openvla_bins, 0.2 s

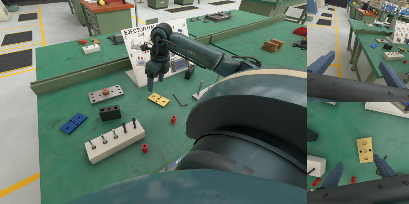R 10 -80 609, -8 69 72, 55 -57 61, 76. L -450 297 33, -19 -43 88, 98 -14 14, 110. Base. Head -46 45. Camera 498, 0 -71 -71

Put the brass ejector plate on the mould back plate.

137 138 155 125 144 127 176 128 128 128 128 128 128 255 128 128 128 128 128
